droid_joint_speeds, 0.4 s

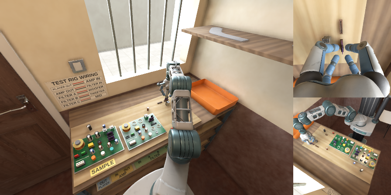R joints 49 -19 53 52 -1 74 17, 621 -383 77, 2 0 -100, 70 -72 1, 32, tips 0 -25 157, 26 0 158, 0 26 157, -25 0 157. Torso joints 573. Base. Camera 15 124 714, 67 -35 -65, -46 -89 0

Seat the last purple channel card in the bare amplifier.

[0.00, 0.00, -0.01, 0.00, 0.00, 0.01, 0.00, 0.80, 0.000, 0.000, 0.000, 0.000, 0.000, 0.000, 0.000, 0.000, 0.000, 0.000, 0.000, 0.000, 0.000, 0.000, 0.000, 0.000]
